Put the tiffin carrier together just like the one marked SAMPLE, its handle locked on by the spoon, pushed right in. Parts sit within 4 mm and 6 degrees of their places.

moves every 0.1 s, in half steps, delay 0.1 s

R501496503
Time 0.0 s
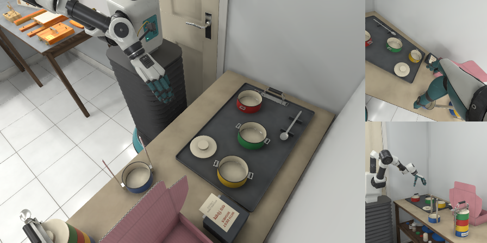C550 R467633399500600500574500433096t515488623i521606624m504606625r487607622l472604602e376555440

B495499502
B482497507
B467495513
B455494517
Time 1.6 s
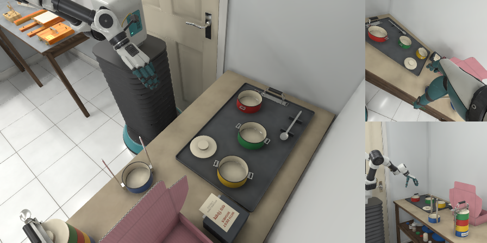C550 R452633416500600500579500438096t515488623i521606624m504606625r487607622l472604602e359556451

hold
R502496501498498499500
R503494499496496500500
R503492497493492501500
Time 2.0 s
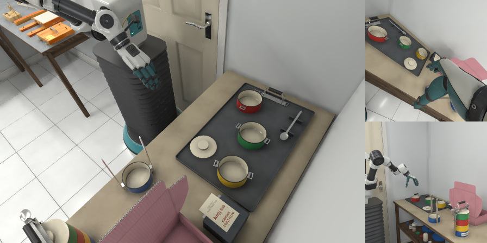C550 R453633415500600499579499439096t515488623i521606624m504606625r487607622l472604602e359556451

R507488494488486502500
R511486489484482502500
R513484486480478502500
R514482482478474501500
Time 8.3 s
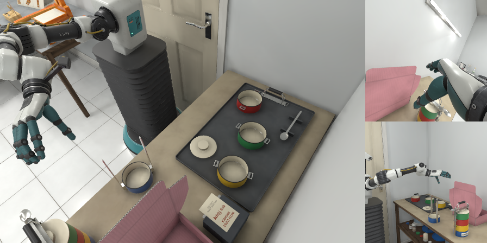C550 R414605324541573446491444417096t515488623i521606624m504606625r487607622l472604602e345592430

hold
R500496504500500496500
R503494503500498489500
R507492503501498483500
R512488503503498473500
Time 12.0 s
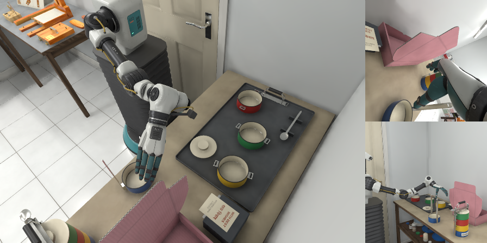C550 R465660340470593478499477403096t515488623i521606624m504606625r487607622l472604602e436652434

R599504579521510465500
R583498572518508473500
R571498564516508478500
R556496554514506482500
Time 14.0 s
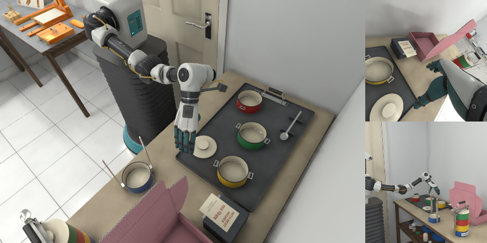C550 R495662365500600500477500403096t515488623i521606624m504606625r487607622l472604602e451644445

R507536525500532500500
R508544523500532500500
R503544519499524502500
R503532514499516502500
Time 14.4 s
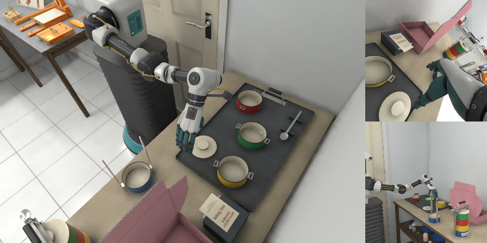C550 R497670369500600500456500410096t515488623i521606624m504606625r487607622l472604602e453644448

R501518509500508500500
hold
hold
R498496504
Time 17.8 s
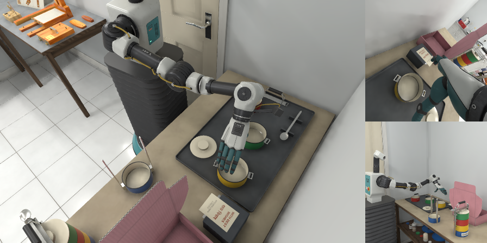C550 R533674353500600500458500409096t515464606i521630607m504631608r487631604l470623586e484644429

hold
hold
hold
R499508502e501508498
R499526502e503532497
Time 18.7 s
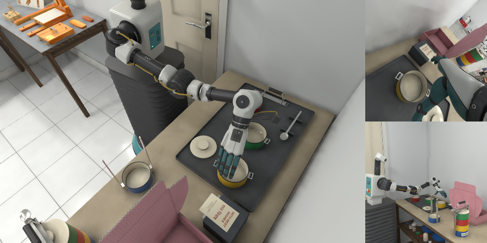C550 R533684353500600500458500409096t515464606i521630607m504631608r487631604l470623586e484654428

R498502504e507534494
hold
hold
hold
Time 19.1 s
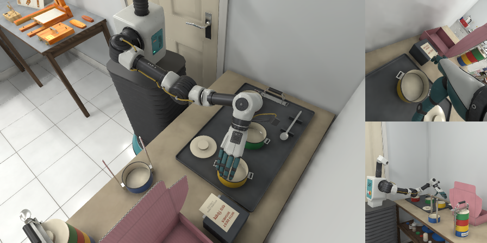C550 R533686353500600500458500409096t515464606i521630607m504631608r487631604l470623586e486662428

hold
hold
hold
hold
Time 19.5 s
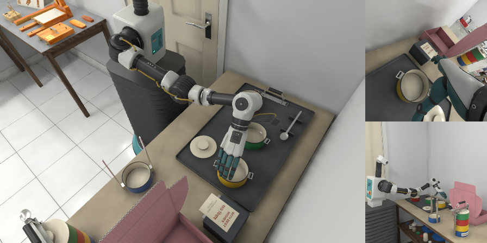C550 R533686354500600500458500409096t515464606i521630607m504631608r487631604l470623586e485661428

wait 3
R500514500t500502502i500499501m500499501r500498502l500501500
R503534499t500506504i500497502m500498501r500495504l501498502
R503550499t500504504i500499501m500499501r500496504
R503552499t500506504i500496502m500498501
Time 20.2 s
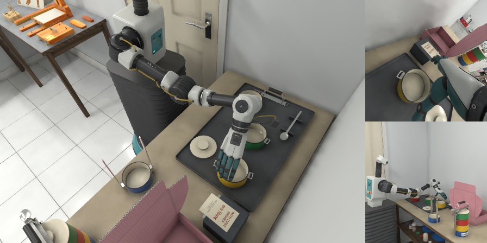C550 R533689353500600500458500409096t515465608i521629608m504630609r487629606l470623586e485662428

R500550500t500513508i500492505m500495502
R499544502t500502503i500492508m500491508r500494505l501495505
R500534506t500506505i500492507m500490509r500494504l501492508
R501522507t500503503i500493506m500491508r500494504
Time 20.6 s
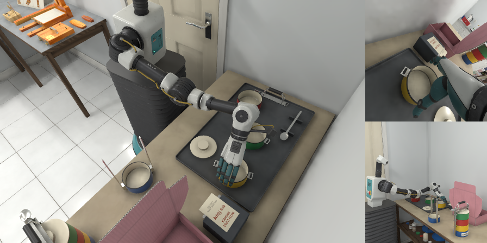C550 R533701352500600500458500409096t515476615i521622613m504625612r487625610l471620589e484665428

R501510507t500503503i500498500m500500499r500496503l501497503
R500502504498500499500t500496497i500500501m500497502r500496503l500498502
Rt500498498i500501500r500496503
R498496504t500501500i500501499r500495503l500495504
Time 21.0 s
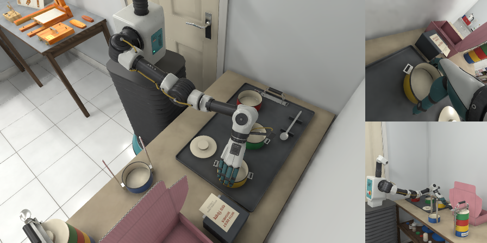C550 R534704353500600500458500409096t515477617i521618616m504619617r487618615l472614595e484666429

Rt500504502m500500499r500495503
Rt500504503m500501499r500495503l500496503
Rt500504502r500498501l500496503
Rt500503502i500502499r500501500l500494504
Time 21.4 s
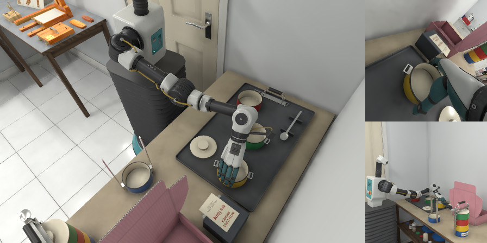C550 R534704353500600499458499409096t515478618i521619615m504618618r487613618l472609599e484666429

Rt500503501r500501499l500494504
Rt500502501
Rt500502501l500497502
Rt500499500i500499500m500499500l500504497
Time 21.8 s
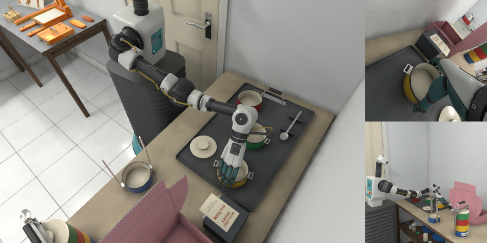C550 R534704353500600499458499409096t515482620i521621614m504618618r487614617l471603603e484666429

Rt500504501i500496502m500497501r500499500l500507495
hold
Rt500505501i500497502m500497501
Rt500505501i500498501m500497501
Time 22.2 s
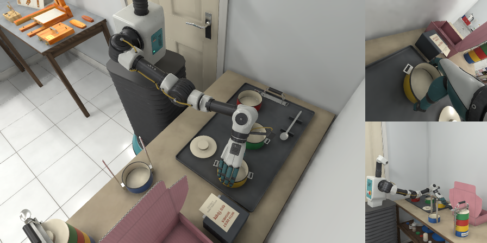C550 R534704353500600499458499409096t515485620i521617616m504617619r487614617l471610598e484666429

Ri500497501
Rt500506502i500497502m500496502
Rt500507502
Rt500508502i500497501r500499501
Rt500510503i500495502m500495501l501499501
R498484504t500510503r501498501
R498460504t500512503i499495502m500494501r501497501
R499432502t499513503i499495502r501497501
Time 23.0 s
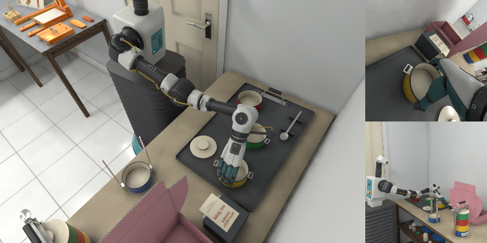C550 R534703353500600500458499409096t515486621i521616617m504616619r487613618l472609599e484666429

R499412502t499514503i499494502r500497501l500501499
R493402497500494500500t499515503
R485396489500486500500t499516504i500494503m501493502
R475398481500478500500t499517503r501496501l500499501
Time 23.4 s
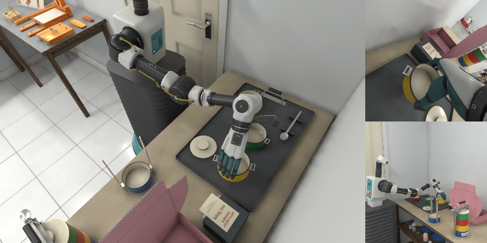C550 R533685352500600499461500408096t515487621i521614618m504616619r487613618l472610598e485661428

R471396477500470500500t499518503m501492502
R467394475500466500500t499520503i499493502m500491502l500499501
R465392475500466500500t499521504i499492503
R466394473500466500500t499522504m500490503
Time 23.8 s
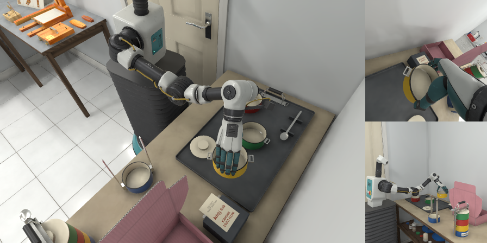C550 R527664347500600500481500402096t515488621i521614618m504616619r487613618l472609599e483657422

R468396473500466500500t499524504i499492503r501495502
R468394473498466499500t499525504i499491503m501489503
R465394475497466501500
R465392475497466501500
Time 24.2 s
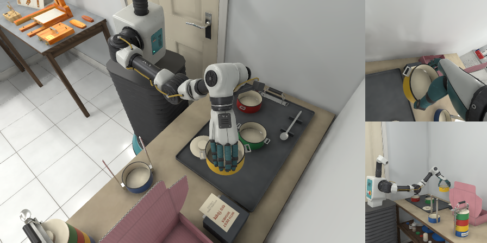C550 R520644341500600500506500400096t515488622i521614618m504616620r487613618l472609599e481647415

R465394475500466500500t499525503r502494502
R467398475500466500500
R467400475498468499500
R474414480498472499500
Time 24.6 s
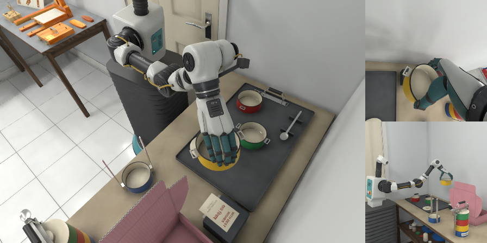C550 R513623335500600500531500405096t515488622i521614618m504616620r487613618l472609599e477631408

R479434487500480500500
R488458493500488500500
hold
hold
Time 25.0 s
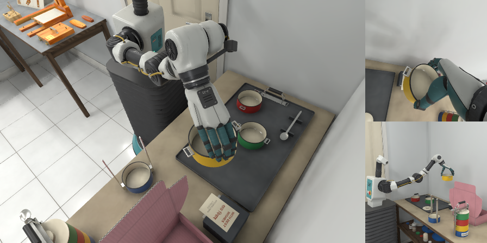C550 R510611331500600500543500410096t515488622i521614618m504616620r487613618l472609599e472615407

R498496504498500499500
hold
hold
B499500500
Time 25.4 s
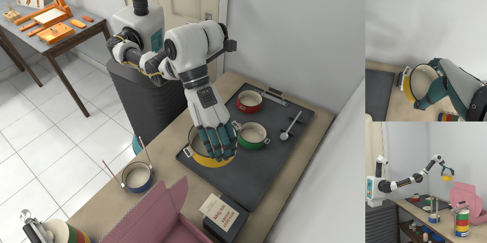C550 R510611331500600499543499410096t515488622i521614618m504616620r487613618l472609599e472615406

Ri498492502r502493502 B493500498
B481501494
B467502490
B455502486
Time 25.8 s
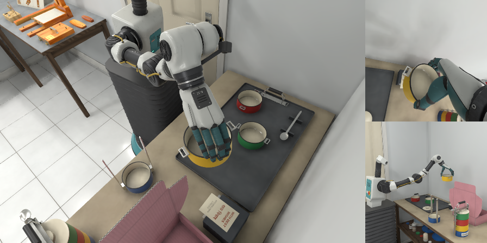C550 R504612332500600500542500409096t515488622i521614618m504616620r487613618l472609599e468615408

B446503483
B440503482
B439503482
B441503482
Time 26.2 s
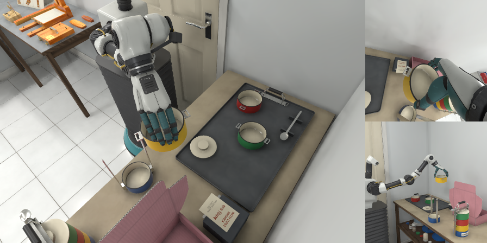C550 R474611345501600499537499407096t515488622i521614618m504616620r487613618l472609599e445615420

B446503483
B454503485
B465502489
B478501493
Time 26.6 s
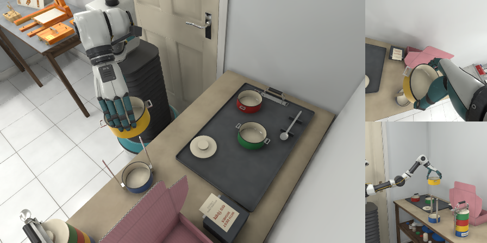C550 R449611357501600499532499405096t515488622i521614618m504616620r487613618l472609599e422615434

R507500499
hold
hold
hold
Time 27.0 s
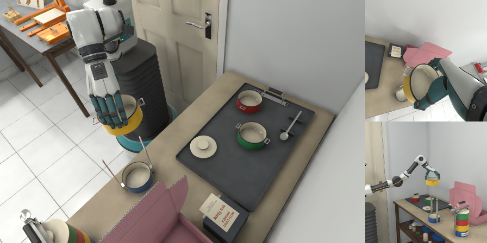C550 R445612358500600499532499405096t515488622i521614618m504616620r487613618l472609599e416615438

hold
Rt498525503i499493503r502492503
hold
hold
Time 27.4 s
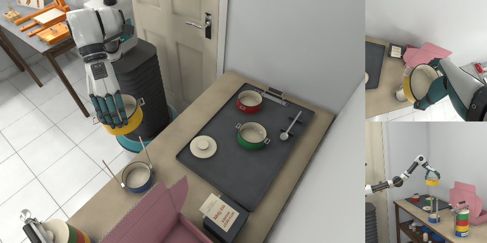C550 R445611359500600499532499405096t515488622i521614618m504616620r487613618l472609599e417615438

Rr502491503
hold
hold
R495506502500496500500
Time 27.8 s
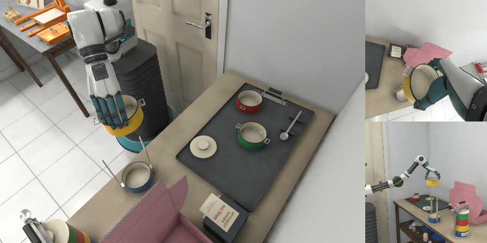C550 R445611358500600499532499405096t515488622i521614618m504616620r487613619l472609599e417615438

R488526497500490500500
R478550491500484500500
R471568486500476500500
R470576483500474500500
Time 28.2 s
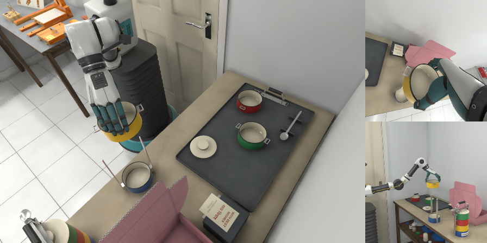C550 R442619357500600499540499408096t515488622i521614618m504616620r487613619l472609599e415622435

R470576483498474499500
R474562489498478499500
R481544494501484498500
R490522498501490498500i499494502r502490503
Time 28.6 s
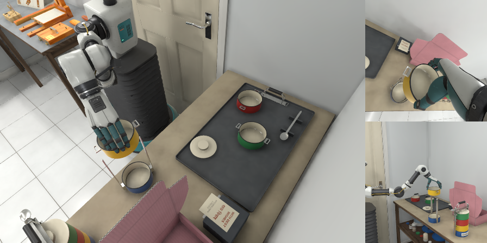C550 R437634353500600499555499417096t515488622i521614618m504616620r487613619l472609599e407638430

hold
hold
R498496504
R498496504
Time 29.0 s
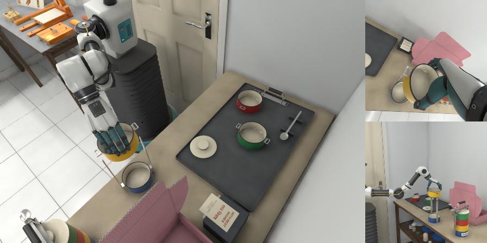C550 R436637352501600499558499418096t515488622i521614618m504616620r487613619l472609599e404640429

hold
hold
R499514502498502499500
R500532500
R500546500499502497500
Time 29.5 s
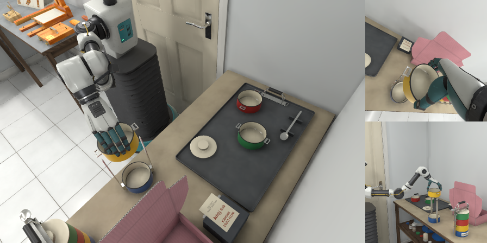C550 R436638352501600499557498418096t515488622i521614618m504616620r487613619l472609599e404641429

R499546502499502497500
R500544504
R500534504
R500518504
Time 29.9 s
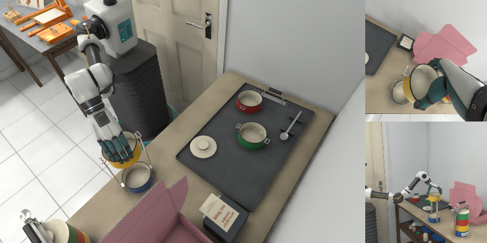C550 R436648352502600498556497417096t515488622i521614618m504616620r487613619l472609599e400651429

hold
hold
R499496502
hold
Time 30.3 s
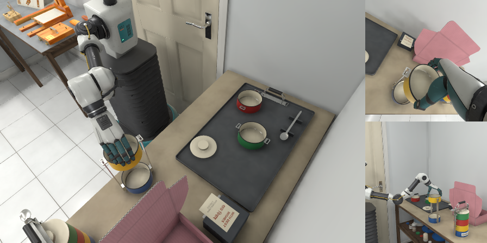C550 R436651352502600498556497417096t515488622i521614618m504616620r487613619l472609599e399653430

hold
R498494504501500498500
R497492503502498496500
R497492503
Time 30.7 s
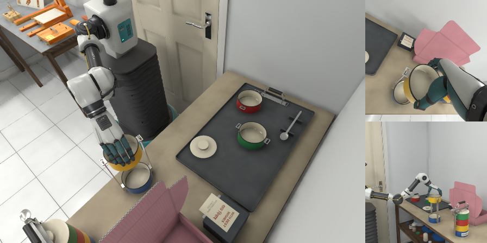C550 R436651352503600499556497417096t515488622i521614618m504616620r487613619l472609599e399653430

R496492505499496497500
R498492506500496496500t497526503i498495502m500489502r503489503
R498492504
R498492504
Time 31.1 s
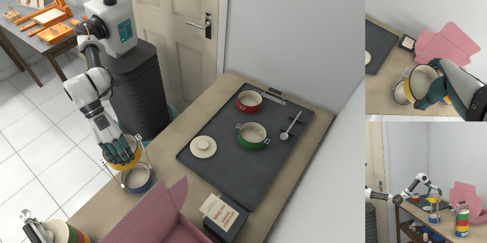C550 R436651352506600499558496419096t515488622i521614618m504616620r487613619l472609599e397653429

hold
hold
hold
R498500506
R498508506
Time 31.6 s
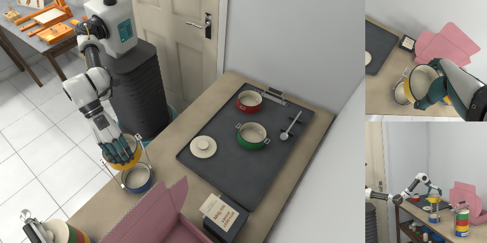C550 R435650352506600499558496419096t515488622i521614618m504616620r487613619l472609599e397653429

R498516506501500498500
R498522504
R498538504500500500500
R500554504
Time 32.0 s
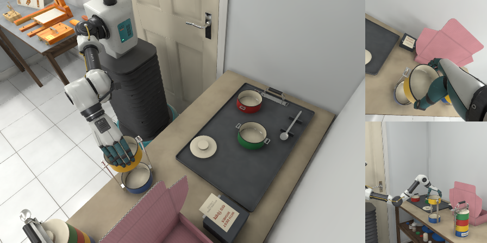C550 R435655352507600500558496419096t515488622i521614618m504616620r487613619l472609599e395656429

R500566504
R498572504
R498574504
R498574504
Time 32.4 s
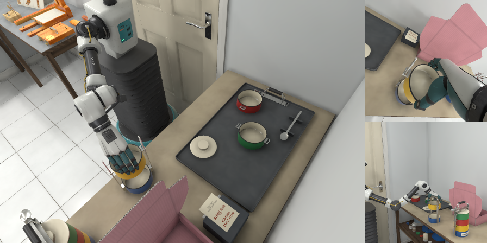C550 R435670352506600500558496419096t515488622i521614618m504616620r487613619l472609599e390666431

R499574502
R499572502
R500558504
R500542504
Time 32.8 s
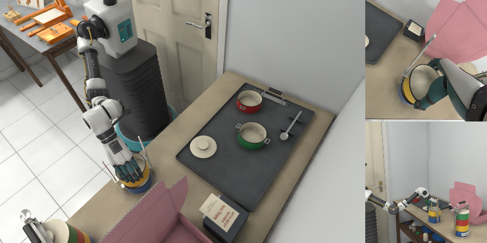C550 R435686352506600500558496419096t515488622i521614618m504616620r487613619l472609599e386674435

R500528504
R500518504t498526503i499496501
R498510504
hold
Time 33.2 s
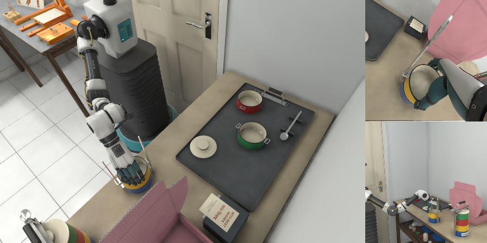C550 R435691352506600499558496419096t514488622i521614618m504616620r487613619l472609599e384677436

R499506502
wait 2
Rt499513503i499498501m500494502r501494502
Rt500499500i500499500m500500501r500500501
R498506504t500498498i500502498m500502498r500502499l500502498
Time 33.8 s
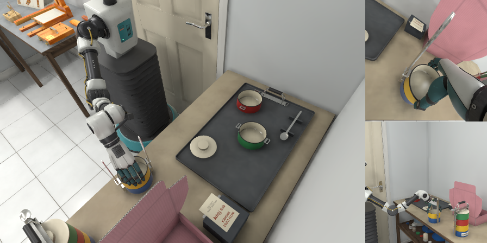C550 R435691352506600500558496419096t515487621i521615618m504616620r487613618l472609599e385677436

Rt500497498i500505497m500504497r500503498l500504497
Rt500492496i500511492m500507493r500510492l500510492
Rt502485492i500511492m500508493r501508493l498512489
Rt499488494i500505497m500505496r500507494
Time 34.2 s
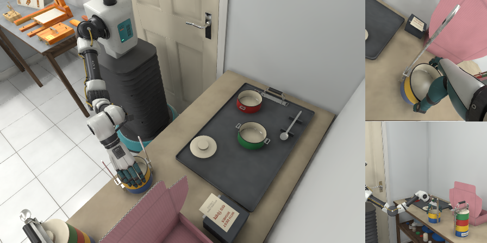C550 R435693352506600500558496419096t515480618i521623612m504621615r487620614l472615595e384678437

Rt498494496i500499502r500503497l499504496
Rt499498498m500500501
hold
R499486502t501497497i500501499m500501499r500502498l499502497
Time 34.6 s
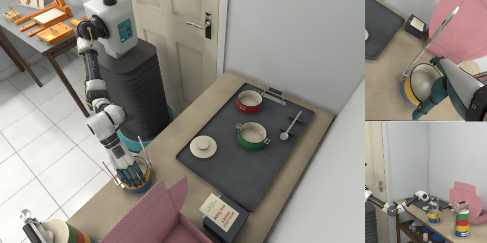C550 R435693352506600500558496419096t514470613i521624612m504625613r487625610l471620590e384678437

R499468502
R501446503t500498498i500502498m500502498r500502498l499503497
R500430504
R500414504i500501499r500501500
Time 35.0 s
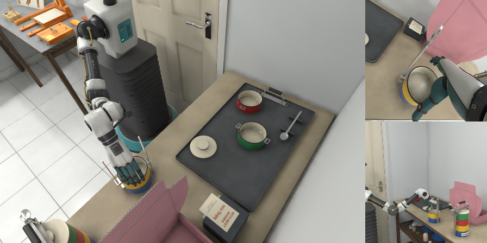C550 R435686352506600500558496419096t515468610i521625611m504626612r487627607l471621589e385675435

R498402504
R499394502
R501392503
R500394504
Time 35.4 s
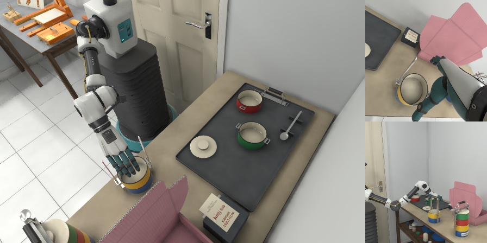C550 R435666352507600499558496419096t515468610i521626610m504627611r487627608l470623587e390666432

R500398504
R498412504
R500434504
R498460504
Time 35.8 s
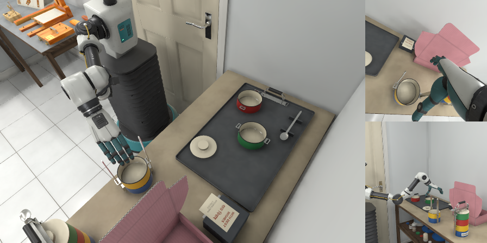C550 R435647352506600500558496419096t515468610i521626610m504627611r487627608l470623587e397652429

R499480502
hold
hold
hold
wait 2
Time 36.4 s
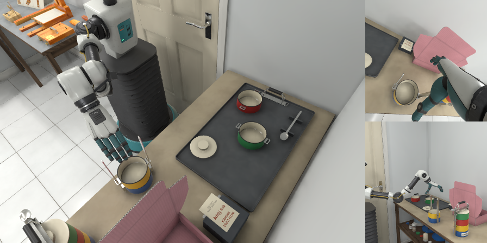C550 R435644352506600500558496419096t515468610i521626610m504627611r487627608l470623587e399648428

B500500506
B500500517
B500500529
B500499540
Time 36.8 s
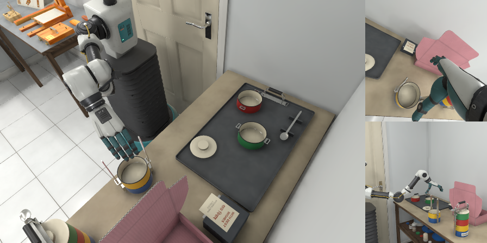C550 R441644354507600500561496421096t515468610i521626610m504627611r487627608l470623587e401648428

B500499551
B501500560
B501500567
B500499572
